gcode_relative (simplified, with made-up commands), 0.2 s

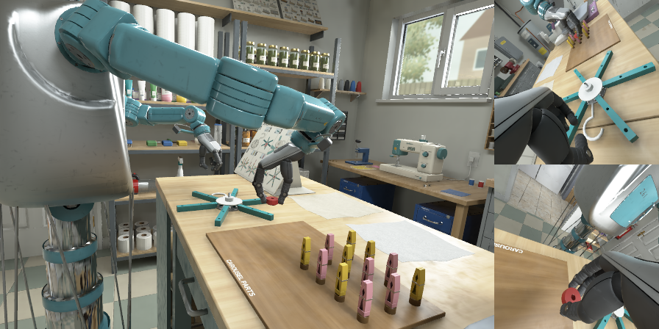R 379 -373 111, 1 0 -100, -64 77 -1, 24, tips 16 28 126, 22 67 127, 3 67 127. L 452 35 88, -1 0 -100, -27 96 0, 9, tips 18 -29 106, 18 -63 108, 6 -43 74. Base. Camera -95 -855 316, 62 76 -19, 78 -62 5

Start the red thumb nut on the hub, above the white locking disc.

T1 G91 G1 X11.8 Y53.8 Z-3.0 A0.1 B0.1 C13.9 S9.2
T2 G91 G1 X6.8 Y-13.4 Z-31.3 A-0.1 B0.1 C-1.2 S7.7
T2 M100 (thumb) -0.1 1.7 0.9
T2 M100 (index) 0.0 -0.4 1.0
T2 M100 (middle) 0.2 0.1 -1.2
